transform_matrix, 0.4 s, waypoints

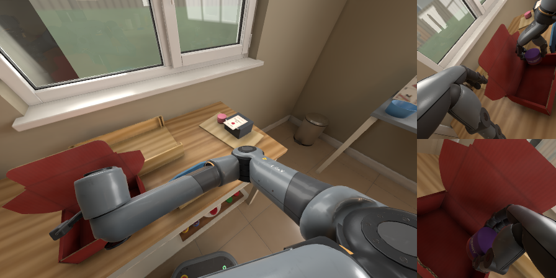R 376 221 132, 6 4 -100, 85 53 7, 48, tips 17 12 124, 26 77 125, 6 77 124, -15 71 121. L 263 451 275, 8 -1 -100, -96 27 -8, 96, tips 17 13 122, 29 -106 123, 6 -107 125, -18 -107 121. Base. Camera 129 -18 566, 69 -16 -71, -22 -97 0
right matrix: -0.527 0.848 0.058 0.376 0.850 0.525 0.040 0.221 0.003 0.070 -0.998 0.132; gripper: 0.048; thumb: 0.017 0.012 0.124; index: 0.026 0.077 0.125; middle: 0.006 0.077 0.124; ring: -0.015 0.071 0.121
left matrix: -0.266 -0.961 0.077 0.263 -0.964 0.266 -0.009 0.451 -0.012 -0.077 -0.997 0.275; gripper: 0.096; thumb: 0.017 0.013 0.122; index: 0.029 -0.106 0.123; middle: 0.006 -0.107 0.125; ring: -0.018 -0.107 0.121
base: 0.000 0.000 0.000

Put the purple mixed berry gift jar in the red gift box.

right matrix: -0.520 0.852 0.058 0.376 0.854 0.518 0.039 0.221 0.003 0.070 -0.998 0.078; gripper: 0.034; thumb: 0.019 0.031 0.121; index: 0.025 0.064 0.123; middle: 0.006 0.071 0.123; ring: -0.015 0.070 0.121
left matrix: -0.266 -0.961 0.077 0.263 -0.964 0.266 -0.009 0.451 -0.012 -0.076 -0.997 0.275
